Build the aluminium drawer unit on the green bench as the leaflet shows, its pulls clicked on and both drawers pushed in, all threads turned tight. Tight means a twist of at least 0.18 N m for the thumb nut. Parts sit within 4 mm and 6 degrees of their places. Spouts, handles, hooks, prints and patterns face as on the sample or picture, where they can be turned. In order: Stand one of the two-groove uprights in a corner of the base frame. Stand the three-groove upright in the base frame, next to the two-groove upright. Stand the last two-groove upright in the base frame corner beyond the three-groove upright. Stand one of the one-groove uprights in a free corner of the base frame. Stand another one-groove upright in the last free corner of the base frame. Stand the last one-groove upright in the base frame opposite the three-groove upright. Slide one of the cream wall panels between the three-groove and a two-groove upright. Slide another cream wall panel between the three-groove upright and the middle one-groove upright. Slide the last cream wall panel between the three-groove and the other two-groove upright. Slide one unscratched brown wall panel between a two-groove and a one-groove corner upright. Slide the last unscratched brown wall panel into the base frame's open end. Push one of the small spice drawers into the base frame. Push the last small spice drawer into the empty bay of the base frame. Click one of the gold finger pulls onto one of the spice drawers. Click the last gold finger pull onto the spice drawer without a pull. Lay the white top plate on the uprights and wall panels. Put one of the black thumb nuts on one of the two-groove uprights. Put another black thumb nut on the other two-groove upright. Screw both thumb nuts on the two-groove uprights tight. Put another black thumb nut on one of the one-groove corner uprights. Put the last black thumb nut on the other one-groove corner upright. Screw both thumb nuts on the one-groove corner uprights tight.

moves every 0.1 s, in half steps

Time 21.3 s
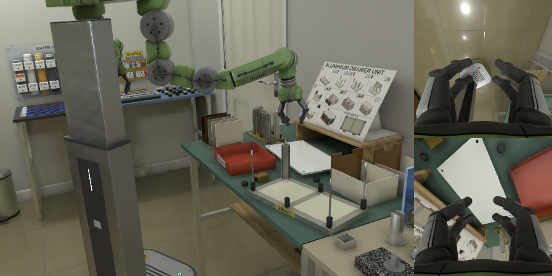C517 R584604627517598512402515515037t518473647i518527647m482526646r482474647e497558619 L374594782500600500593500536040t518528647i518472647m482472647r482527646e375554709

R512504632486432497500
R505506632486432497500
R496506633486432497500
R489504633489432498500
R483506632490434500500
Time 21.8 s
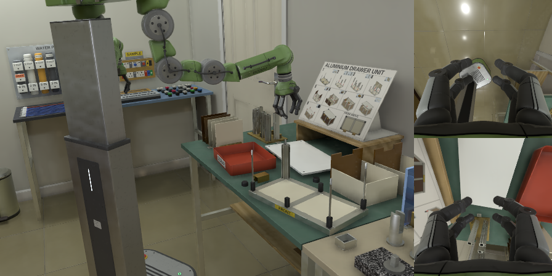C517 R585606658512599509410514460037t518473647i518527647m482526646r482474647e503552633 L374594782500600500593500536040t518528647i518472647m482472647r482527646e375554709

R477506631490434500500
R469504629490436500500
R462504627493436500500
R456504624494436502500
R450504623494436502500
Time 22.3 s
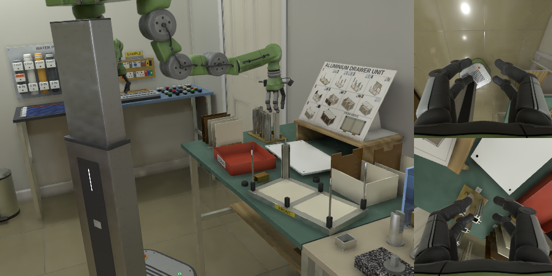C517 R575608695506600505453507412037t518473647i518527647m482526646r482474647e506547650 L373594782500600500593500536040t518528647i518472647m482472647r482527646e375554709

R444504620494436502500
R437504617494438502500
R432506614495438503500e492480570
R432506606495442503500e491484569 Le501492502
R435506592498448504500e491492562 Le500490500
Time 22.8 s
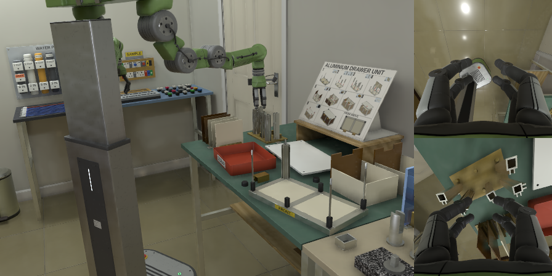C517 R559610725502600500505500400037t518473647i518527647m482526646r482474647e504542668 L373594783500600500593500536040t518528647i518472647m482472647r482527646e375554708

R448504569499460503500e491490547 Le501490502
R461506546499472503500
R480502523501484502500
R492502506
hold
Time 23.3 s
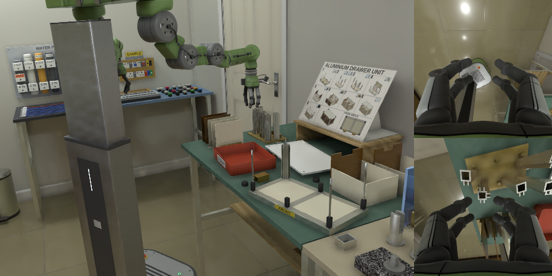C517 R552611734500600500523500403037t518473647i518527647m482526646r482474647e502540675 L373594783500600500593500536040t518528647i518472647m482472647r482527646e375553708

R498498497500500500500
hold
hold
hold
hold
R501498494
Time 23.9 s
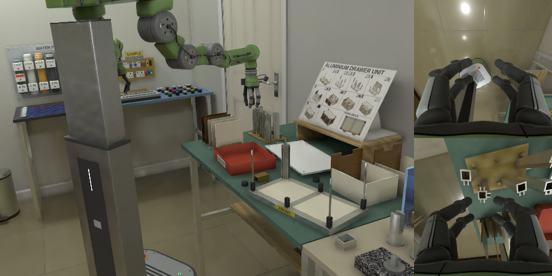C517 R552611734500600500524500403037t518473647i518527647m482526646r482474647e502539675 L373594783500600500593500536040t518528647i518472647m482472647r482527646e375553708

hold
hold
hold
R499504496
R499510496
R501518494
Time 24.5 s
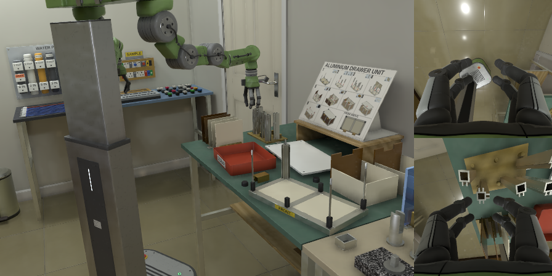C517 R552613734500600500524500403037t518473647i518527647m482526646r482474647e502540675 L373594783500600500593500536040t518528647i518472647m482472647r482527646e375553708

R502522496
R501526497
R501522497
R499516496
R499510496t500503500i500496500m500498500r500503500
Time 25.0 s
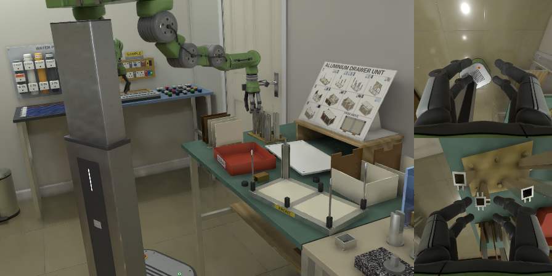C517 R553619733500600500524500403037t518473647i518527647m482526646r482474647e503542676 L373594783500600500593500536040t518528647i518472647m482472647r482527646e375553708

Rt500505500i500494500m500492500r500505500
R498502497t500505500i500494500m500496500r500505500
Rt500505500i500494500m500495500r500505500
Rt500505500i500495500m500496500r500505500
R499498498t500503499i500494498m500495499r500505498
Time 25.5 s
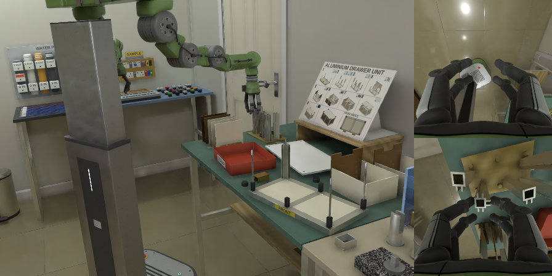C517 R553619733500600500524500403024t518480647i518520647m482520646r482480647e503542676 L373594783500600500593500536040t518528647i518472647m482472647r482527646e375553708

R499496498t500515494i500477490m500480492r500521491
R498486497t500525488i500464480m500467482r500533482
R498474497t500525488i500464480
R498466497i500466483m500481490r500518490
R499462496t500522491i500469486m500484493r500515493
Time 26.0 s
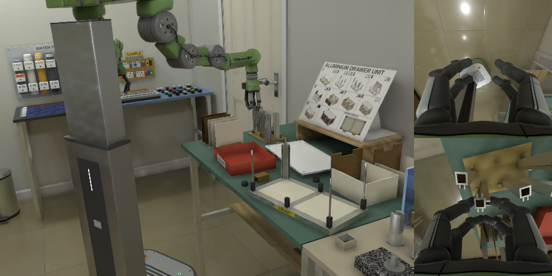C517 R553616734500600500523500403020t518481646i518517646m482505641r482495641e503541675 L373594783500600500593500536040t518528647i518472647m482472647r482527646e375553708

R499464496t500520492i500471487m500486494r500513494
R499472496t500519492i500473487m500488494r500512494
R498478494t500517493i500475489m500491495r500510495
R498474489500502500500t500515495i500478491m500493497r500507497
R495454482500504500500t500514495i500480492m500495498r500505498
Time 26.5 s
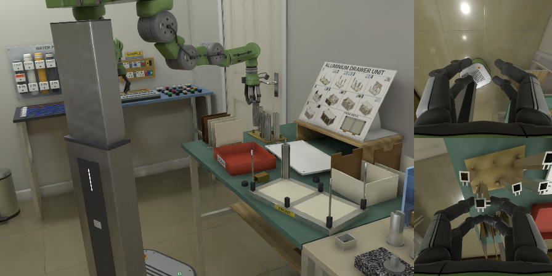C517 R553608733500600500523500403021t518481646i518518646m482506642r482495642e502539674 L373594783500600500593500536040t518528647i518472647m482472647r482527646e375553708

R494430470500506500500t500513496i500481493m500496498r500504499
R493408457500508500500t500512496i500483494m500497499r500503499
R492398445498512501500t500511497i500485495m500499500r500501500
R492410428499516503500t500509496i500487495m500501500r500499500
R493434411499518503500t500508497i500489496m500502500r500498501
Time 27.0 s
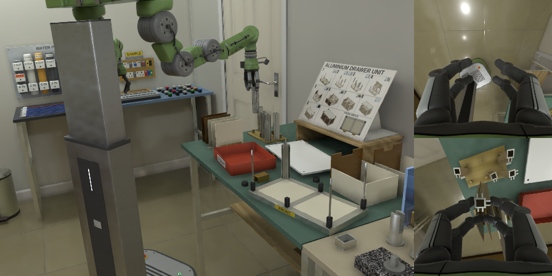C517 R551587722500600501514501401021t518481647i518518647m482507643r482493643e498534665 L373594782500600500593500536040t518528647i518472647m482472647r482527646e375553708

R497472391498522501500t500506497i500491497m500504501r500496501
R500504379498526501500t500507498i500490497m500502501r500498501
R504532374497526502500t500510497i500486496m500498500r500502500
R509546373497526502500t500513495i500482493m500493497r500507497
R514556375498526501500m500493497r500507497
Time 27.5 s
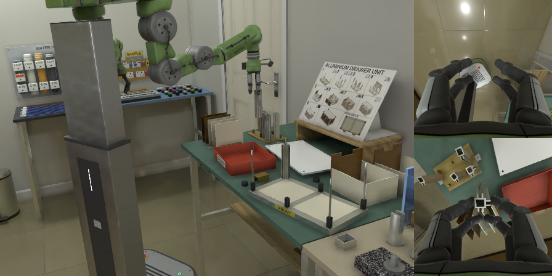C517 R552588692500600501493501400021t518481647i518518647m482507643r482493643e491541647 L373594782500600500593500536040t518528647i518472647m482472647r482527646e375553708

R518560377498524501500t500511496i500484494m500497499r500503499
R521556384498522501500t500509497i500486495m500499500r500500501
R522548396498520501500i500487495m500501500r500499500
R517536418497516499500t500508497i500488496m500502500r500499500
R512526443497510499500t500507498i500489497m500502501r500498501
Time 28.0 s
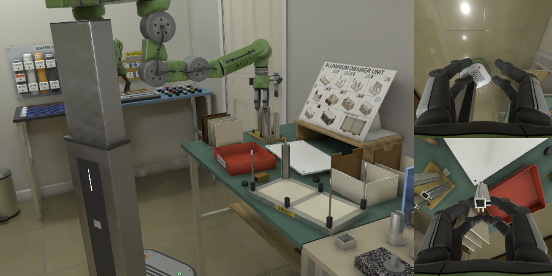C517 R557602665499600501474500403022t518481647i518519647m482508643r482493643e487549634 L373594782500600500593500536040t518528647i518472647m482472647r482527646e375553708

R507514471499506498500m500502501r500498501
R502504489t500508497i500487496m500499500r500500499
Ri500488496m500499500r500500499
Ri500489496m500501500r500499500
Rm500501500r500499501
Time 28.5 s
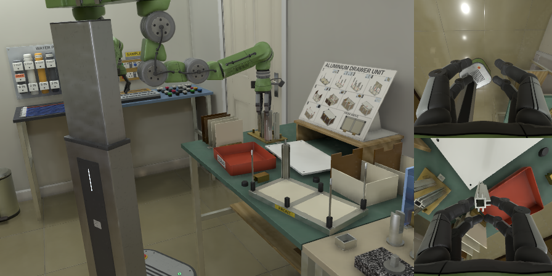C517 R558603661500600500472500404022t518481647i518518647m482509644r482492643e487551633 L373594783500600500593500536040t518528647i518472647m482472647r482527646e375553708

Ri500488495m500499499r500501500
Rt500509497i500486495m500497499r500503499
Rt500510497
Ri500485495m500497499r500503499
Ri500486495m500499500r500502500
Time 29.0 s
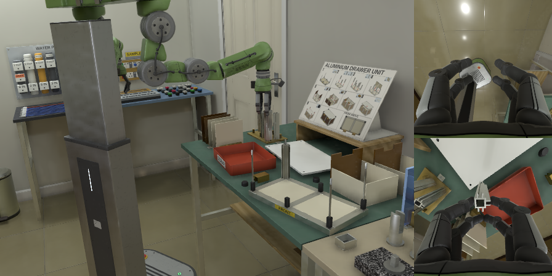C517 R558603661500600500472500404021t518481647i518518647m482507643r482493643e487551633 L373594782500600500593500536040t518528647i518472647m482472647r482527646e375553708

Rt500509497i500487495r500501500
Rt500508497i500489496m500502500r500498500
Rt500506498i500491497m500503501r500496501 B501498496
Ri500492497m500504501r500496501 B505491485
Rt500507498i500490497m500501501r500499501 B510481470
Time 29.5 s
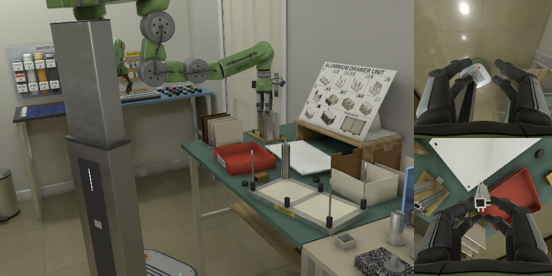C517 R559603659500600500470500405022t518481647i518519647m482510644r482490644e488551632 L376594783501600500594499535040t518528647i518472647m482472647r482527646e378553709

Rt500509497i500487495m500497499r500503499 B515471454
Rt500510496i500485495m500495498r500505498 B519464441
B522458432
R505504497501500502500t500509497i500487496m500499500r500501500 B523454427
Rm500501500 B522454427
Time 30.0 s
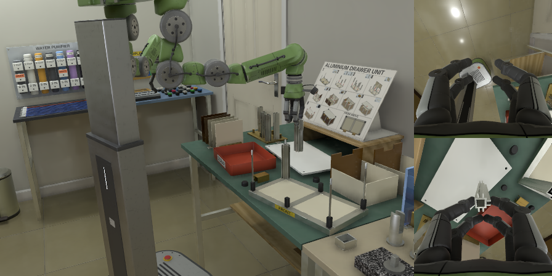C517 R585604616499600500448500414022t518481646i518519647m482508643r482493643e507551609 L437594780500600500599500512040t518528647i518472647m482472647r482527646e415553708

B520457431
Rt500508497i500488496m500501500r500499500 B518463439
B515470450
B511479464
Ri500487496 B506489481
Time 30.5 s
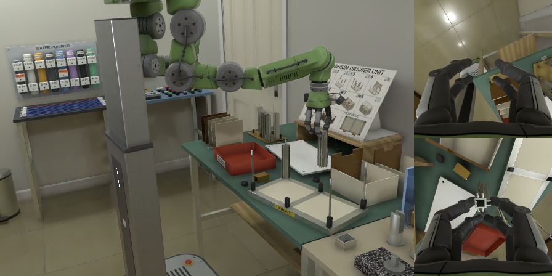C517 R596604578499600501434500425022t518481647i518519647m482508643r482492643e518551585 L480594766500600500600500493040t518528647i518472647m482472647r482527646e449553700

Rt500509497i500486495m500499500r500501499
Rm500498499r500502499
hold
hold
Rm500499500
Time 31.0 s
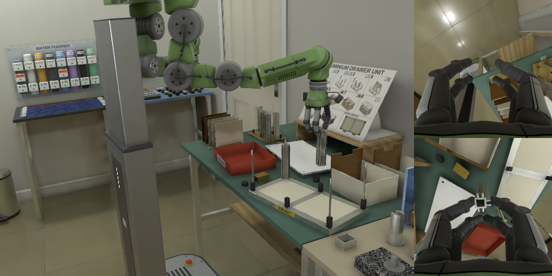C517 R595603580500600500434500425022t518481647i518519647m482507642r482493643e519551584 L479594768500600500600500493040t518528647i518472647m482472647r482527646e450553699

hold
R502500496
hold
hold
hold
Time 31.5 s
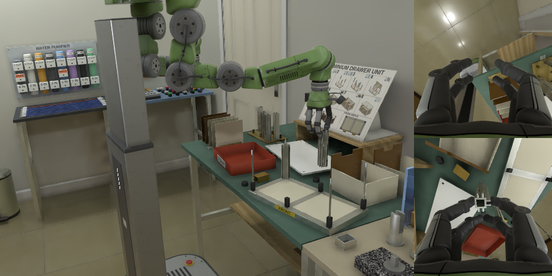C517 R596603579500600500434500425022t518481647i518519647m482508643r482493643e519550584 L480594767500600500600500493040t518528647i518472647m482472647r482527646e450553699

R496484498
R496468493e504496499
R493446486500504500500e505494497
R486434476500506500500i500487495m500501500r500500501e504488492
R479440459500510500500e498490487 Le501498502
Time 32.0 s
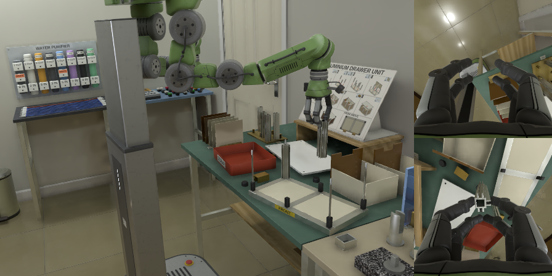C517 R594592575500600500431500427022t518481647i518519647m482508643r482493643e519549583 L480594767500600500600500493040t518528647i518472647m482472647r482527646e450553699

R470468441500514500500i500487496
R464512425500516500500t500508497
R463548416501518502500
R468566420499518503500
R476564432498516501500
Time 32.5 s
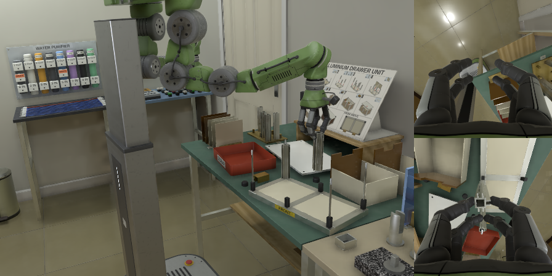C517 R586600557499600501421500438022t518481647i518519647m482508643r482493644e514554578 L480594767500600500600500493040t518528647i518472647m482472647r482527646e450553699

R483550454497510499500i500488496r500499500
R489532473499506498500
R492512488
R495502496
hold
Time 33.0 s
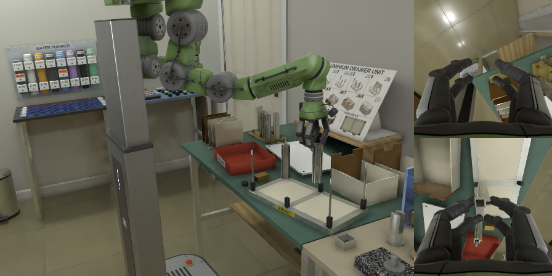C517 R584606551500600500419500442022t518481647i518519647m482508643r482492644e512558576 L480594767500600500600500493040t518528647i518472647m482472647r482527646e450553699

Rt500509497i500487495m500499500r500501499
hold
hold
R514500507r500501500
R527500515
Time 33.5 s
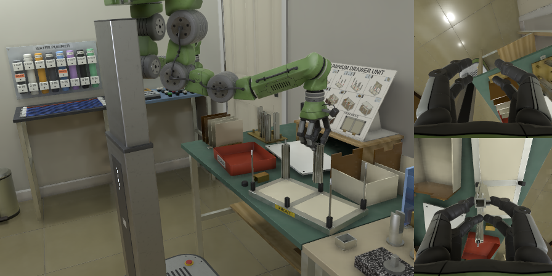C517 R586606552500600500419500442022t518481647i518518647m482508643r482493643e513558576 L480594767500600500600500493040t518528647i518472647m482472647r482527646e450553699

R523502513
R508504504
R497506499
R496508501e498496501
R496510501
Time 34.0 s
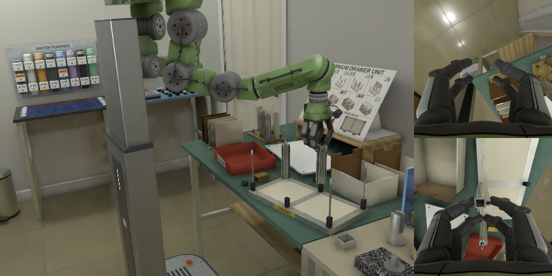C517 R588608554500600500419500442022t518481647i518518647m482508643r482493643e516558576 L480594767500600500600500493040t518528647i518472647m482472647r482527646e450553699

R496512501t500508497i500488496r500499500
R497514499
R500512500
hold
R497502499t500510496i500486495m500499499r500502499
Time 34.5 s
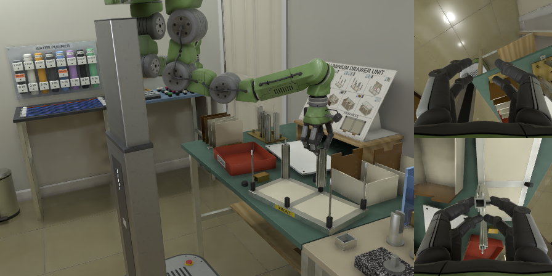C517 R588611554500600500419500442022t518481647i518518647m482508643r482492643e515559577 L480594767500600500600500493040t518528647i518472647m482472647r482527646e450553699

Rm500498499
Ri500485495r500503499
R499500498t500512496i500483494m500496499r500504499
R500508500498500501500i500482493r500504498
R501518502497500502500
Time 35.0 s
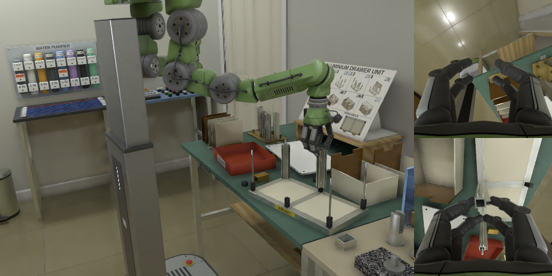C517 R588612554500600500419500442021t518481646i518518647m482507643r482494643e515560577 L480594767500600500600500493040t518528647i518472647m482472647r482527646e450553699

R501520502t500511496i500484494m500498499r500502499
R500518500t500510497i500485495m500499500r500501500
R498512501t500509497i500486495m500500499
R497510499i500487495m500501500r500501500
R497506499t500508497i500488496r500499500
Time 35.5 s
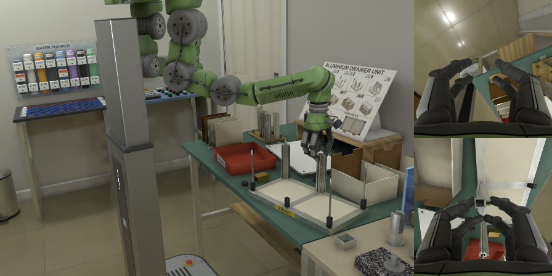C517 R588617554499600499419498441022t518481647i518518647m482508643r482493643e515561577 L480594767500600500600500493040t518528647i518472647m482472647r482527646e450552699

R499504498t500506498i500491497
Rt500502499i500497499r500499500
R497498499t500499500i500501500
Rt500499500i500501500m500501500r500499500
R497494499t500498500i500502500m500502500r500498500
R499484498t500498500i500502500m500503500r500497500
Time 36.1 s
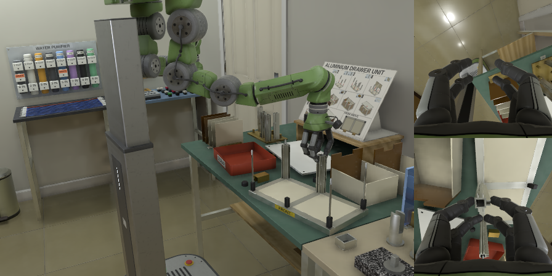C517 R588616554499600499419498441026t518479647i518521647m482509643r482491643e515562577 L480594767500600500600500493040t518528647i518472647m482472647r482527646e450553699

R500474500t500495500i500505500m500509501r500492501
R505466511500496500500t500495500i500506500m500513503r500486503
R512464528501490502500t500497500m500513503r500487503
R524470554500484500500m500509502r500490502
R534480579500478500500m500506501
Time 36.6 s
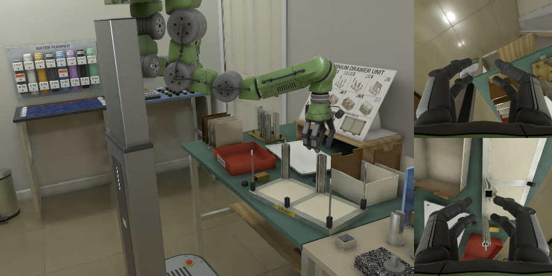C517 R591609560499600499423498436037t518474647i518527647m482523646r482477646e518558578 L480594767500600500600500493040t518528647i518472647m482472647r482527646e450553699

R539490601502470499500
R542496616503466501500r500498501
R537500627503466501500
R530502630502466499500r500499500
R519502632502466499500
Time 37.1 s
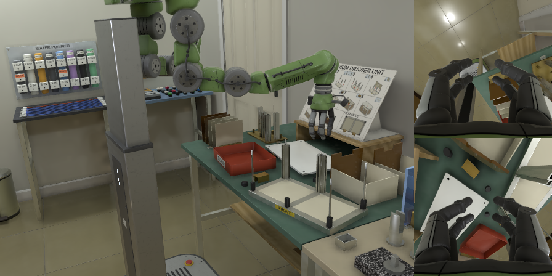C517 R601608590498600499444498417037t518474647i518527647m482526646r482474647e526556588 L480594767500600500600500493040t518528647i518472647m482472647r482527646e450553699

R512502632502466499500
R503500633502466499500
R497502632502466499500
R490502632502466499500
R480502632504468499500
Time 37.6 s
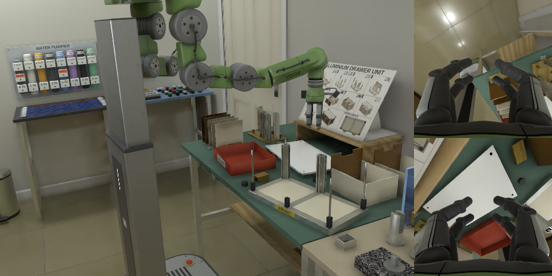C517 R603609624499600498472498404037t518474647i518527647m482526646r482474646e530554601 L480594767500600500600500493040t518528647i518472647m482472647r482527646e450553699

R472500630504468499500
R465502627502468499500
R460502626502468499500
R453500623502470499500
R445500622503470501500
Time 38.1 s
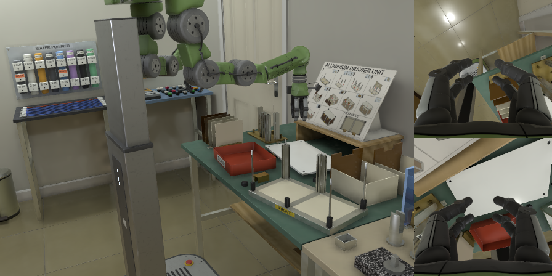C517 R594610658499600499500499400037t518474647i518527647m482526646r482474646e530552616 L480594767500600500600500493040t518528647i518472647m482472647r482527646e450553699

R438500619503470501500
R432500614503470501500
R426502608502470499500
R424502602502472499500
R424502595503474501500
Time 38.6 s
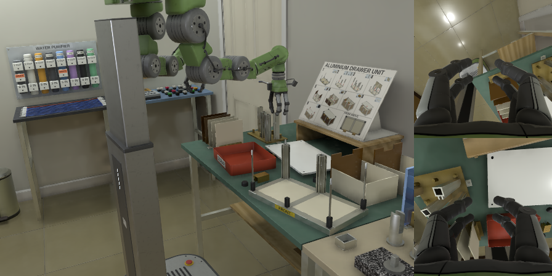C517 R576610688500600499526499404037t518474647i518527647m482526646r482474646e525550631 L480594767500600500600500493040t518528647i518472647m482472647r482527646e450553699

R435502575503478501500
R449504554503484501500
R469504528503490501500
R486502512
R496500501
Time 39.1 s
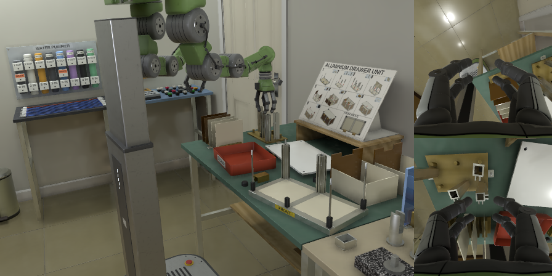C517 R565612702499600500539500408037t518474647i518527647m482526646r482474646e521549638 L480594767500600500600500493040t518528647i518472647m482472647r482527646e450552699

hold
hold
hold
hold
hold
R500498493
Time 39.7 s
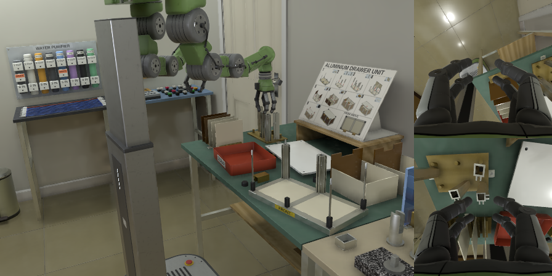C517 R565612702499600500538500408037t518474647i518527647m482526646r482474646e521549638 L480594767500600500600500493040t518528647i518472647m482472647r482527646e450552699

hold
hold
hold
R498504497500498500500
R499510498
R499518498499498498500
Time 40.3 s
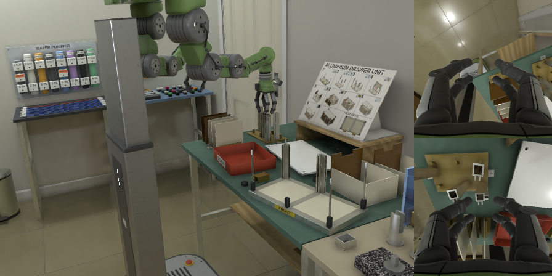C517 R565613701499600500539500408037t518474647i518527647m482526646r482474646e521549638 L480594767500600500600500493040t518528647i518472647m482472647r482527646e450552699

R499522498
R496524498
R498522497
R498516497
R499508496t500503500i500496499m500498500r500502500
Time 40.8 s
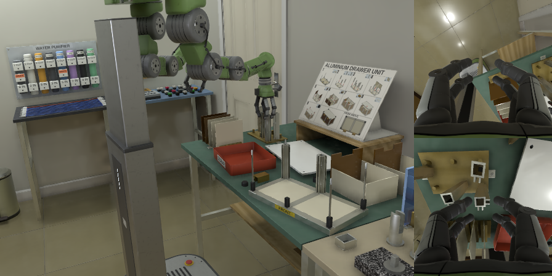C517 R565619701500600499540499408037t518474647i518527647m482526646r482474646e521551638 L480594767500600500600500493040t518528647i518472647m482472647r482527646e450552699

R501502497t500505500i500494499m500492500r500508500
R499502496t500505500m500494500r500505500
R498502497t500505500i500495500r500505500
Rt500505500i500496500m500496500r500505500
Ri500496500r500504500
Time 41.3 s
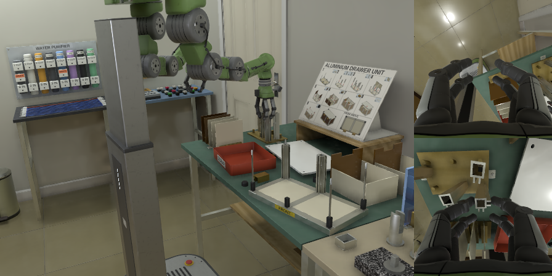C517 R565619701500600499540499408024t518480647i518521647m482520646r482481646e521552638 L480594767500600500600500493040t518528647i518472647m482472647r482527646e450552699

R501496497t500511495i500484494m500484494r500515494
R501486497t500522489i500468484m500471485r500529485
R501476497t500524488i500465482m500471484r500529484
R498466497t500520491i500470485m500485492r500515492
R498460497t500518492i500473487m500488494r500512494
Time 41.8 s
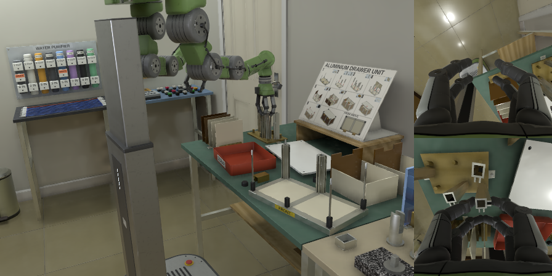C517 R565616702500600500540500408020t518483646i518519646m482505641r482495641e521550638 L480594767500600500600500493040t518528647i518472647m482472647r482527646e450552699

R498464497t500516493i500475489m500490495r500510495
R499474496t500515494i500477490m500492496r500509496
R504480492i500478491m500492497r500508497
R513482487500502500500t500514494m500493497r500507497
R531472474500508500500t500513495i500479492e516480492 Le501502502
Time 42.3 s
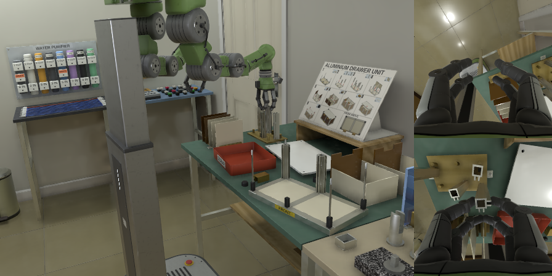C517 R566609701500600500539500408021t518482646i518519646m482506642r482494642e522548637 L480594767500600500600500493040t518528647i518472647m482472647r482527646e450552699

R548456460500512500500i500480492m500494497r500506497
R565438446500516500500t500512495i500481493m500495498r500505498
R575430432500518500500i500482493
R581424424500520500500m500496498r500504498
R579428417500522500500
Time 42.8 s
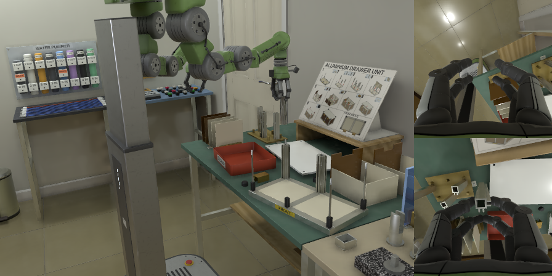C517 R583594687500600500526500403021t518482646i518519646m482506642r482494642e529540631 L480594767500600500600500493040t518528647i518472647m482472647r482527646e450553699

R579432413500524500500i500483493
R578438409500524500500
R577448402499524498500i500482493
R572462396497524499500
R569476388498524501500
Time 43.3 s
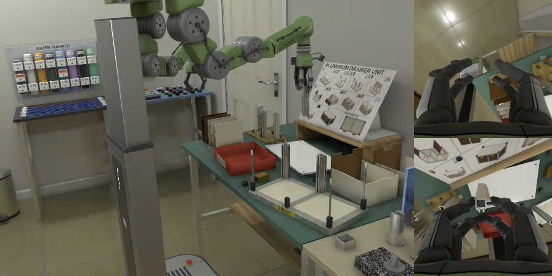C517 R603580663500600500504500400021t518482646i518519646m482506642r482494642e540532621 L480594767500600500600500493040t518528647i518472647m482472647r482527646e450553699

R566486383500524500500
R561492379500526500500
R554492377499526498500e530504448
R548494374499526498500
R541494371499526498500
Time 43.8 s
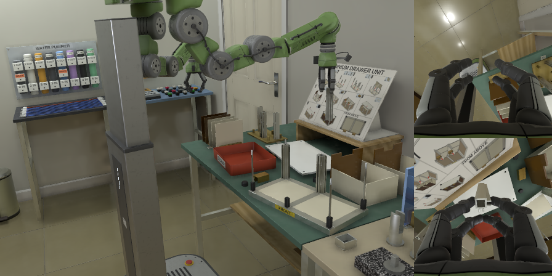C517 R619578632500600500481500402021t518482646i518519646m482506642r482494642e547531607 L480594767500600500600500493040t518528647i518472647m482472647r482527646e450553699

R535492370500526500500
R530494369500524500500
R523494366499524498500
R518494365497526499500
R509494366498526501500
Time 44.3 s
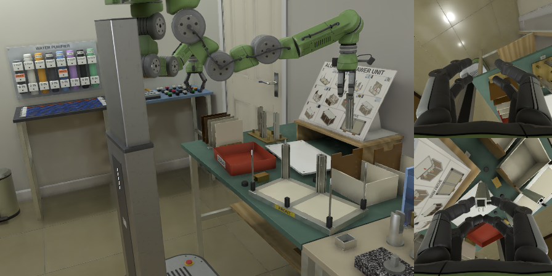C517 R627577598500600500459500409021t518482646i518519646m482506642r482494642e551530591 L480594767500600500600500493040t518528647i518472647m482472647r482527646e450553699

R503494365500526500500
R494496366499526498500
R489494365499526498500
R483492367497526499500
R476492369498526501500
